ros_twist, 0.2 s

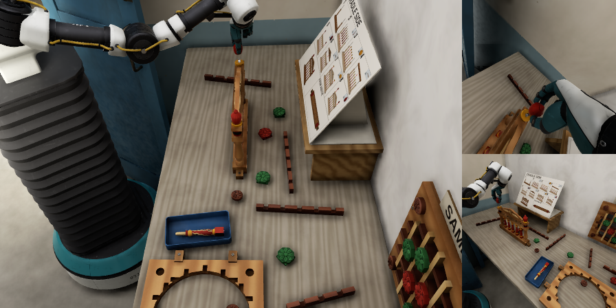R 632 -259 273, 0 0 -100, 43 90 0, 26, tips 15 26 124, 24 67 125, 6 67 125, -10 41 60, -21 41 54. Base. Camera 42 -1302 1024, 31 61 -73, 86 -51 -6

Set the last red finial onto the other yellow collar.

twist: {linear: {x: 0.004, y: -0.015, z: -0.045}, angular: {x: 0.00, y: 0.00, z: 0.00}}
gripper: {position: 0.011}
thumb: {thumb_x: 0.000, thumb_y: 0.000, thumb_z: 0.000}
index: {index_x: 0.000, index_y: 0.000, index_z: 0.000}
middle: {middle_x: 0.000, middle_y: 0.000, middle_z: 0.000}
ring: {ring_x: 0.000, ring_y: 0.000, ring_z: 0.000}
little: {little_x: 0.000, little_y: 0.000, little_z: 0.000}
cmd_vel: {linear: {x: 0.000, y: 0.000}, angular: {z: 0.00}}
